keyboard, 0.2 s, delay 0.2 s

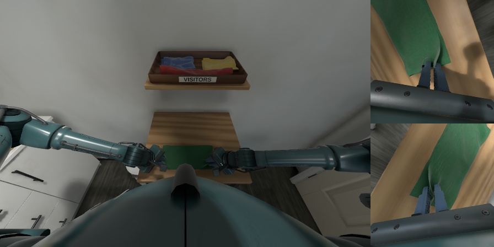R 119 571 264, -43 84 34, -63 -54 56, 12. L -116 570 271, 27 90 35, -61 44 -66, 9. Base. Head 0 48. Camera 597, 0 74 67, 100 0 0

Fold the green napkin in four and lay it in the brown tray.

R> d2 r4 s2 z13 L> a2 r5 s2 z17
